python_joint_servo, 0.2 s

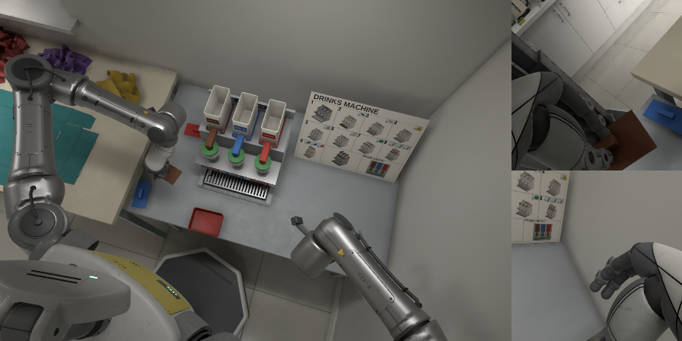R joints 106 84 -110 134 -120 76 -69, 475 -330 342, 0 0 -100, 82 -57 0, 66, tips 12 9 134, 26 92 136, 7 92 135, -11 43 71. L joints 72 68 -83 130 116 -85 -109, 390 255 237, 1 0 -100, 100 0 1, 9, tips 16 -37 134, 25 -62 136, 7 -62 135, -11 -47 60. Torso joints 784. Base. Camera 259 -214 1271, 27 18 -94, 55 -83 0
right.servo_j([1.842, 1.474, -1.927, 2.339, -2.097, 1.326, -1.197])
right.gripper.move(0.066)
right.move_thumb(0.012, 0.009, 0.134)
right.move_index(0.026, 0.092, 0.136)
right.move_middle(0.007, 0.092, 0.135)
right.move_ring(-0.011, 0.043, 0.071)
left.servo_j([1.253, 1.184, -1.450, 2.265, 2.020, -1.479, -1.896])
left.gripper.move(0.009)
left.move_thumb(0.016, -0.037, 0.134)
left.move_index(0.025, -0.062, 0.136)
left.move_middle(0.007, -0.062, 0.135)
left.move_ring(-0.011, -0.047, 0.060)
torso.move(0.784)
base.move(0.000, 0.000, 0.000)

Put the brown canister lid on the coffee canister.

right.move_index(0.026, 0.091, 0.136)
left.servo_j([1.282, 1.233, -1.401, 2.231, 2.127, -1.452, -1.812])
left.gripper.move(0.000)
left.move_thumb(0.016, -0.051, 0.129)
left.move_index(0.024, -0.055, 0.133)
left.move_middle(0.006, -0.054, 0.132)
left.move_ring(-0.011, -0.046, 0.060)
